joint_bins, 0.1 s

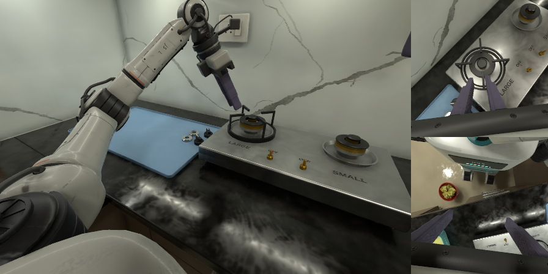R joints 159 -4 -110 52 -20 115 -120, 305 26 353, 0 0 -100, 0 100 0, 128. L joints 94 69 -53 80 -92 102 -8, 524 466 170, 46 -16 -87, -33 -95 0, 28. Torso joints 217. Base. Head 54 29. Camera 124 72 353, 52 71 -48, 81 -59 0

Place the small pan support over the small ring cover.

128 128 128 128 128 128 128 255 126 140 130 136 128 128 136 67 128 128 128 128 128 128
